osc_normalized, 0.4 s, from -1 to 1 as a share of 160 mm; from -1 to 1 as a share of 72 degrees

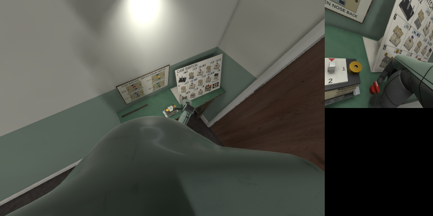R 507 -309 26, 0 0 -100, 88 -47 0, 21, tips 19 27 149, 20 84 150, 8 52 90, -14 48 80. Camera 92 -14 965, 44 -10 -89, -22 -98 0

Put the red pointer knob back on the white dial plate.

[-0.001, 0.001, -0.031, 0.000, 0.000, 0.000, 0.64, 0.000, 0.009, 0.000, -0.001, -0.009, -0.003, 0.000, 0.000, 0.000, 0.000, 0.000, 0.000]
